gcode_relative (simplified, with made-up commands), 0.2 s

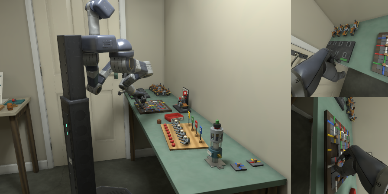R 467 179 32, 20 -45 -87, 91 41 -1, 6, tips 16 32 124, 16 61 125, 7 45 65, -10 43 57, -21 41 52. L 503 468 172, 0 0 -100, -91 -42 0, 20, tips 15 -22 125, 15 -72 126, 6 -44 74, -10 -40 66, -21 -40 59. Base. Camera -519 -1276 566, 55 79 -25, 82 -58 -2

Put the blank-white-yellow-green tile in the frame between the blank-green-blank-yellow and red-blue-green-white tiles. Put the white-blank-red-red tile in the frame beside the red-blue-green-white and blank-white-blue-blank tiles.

T1 G91 G1 X-0.6 Y-0.7 Z7.5 A0.0 B0.0 C0.0 S15.1
T1 M100 (thumb) -1.1 -6.5 -0.1
T1 M100 (index) -0.8 6.6 -0.1
T1 M100 (middle) 0.0 -2.0 3.0
T1 M100 (ring) 0.1 -0.3 2.2
T1 M100 (little) -0.4 -1.0 2.0
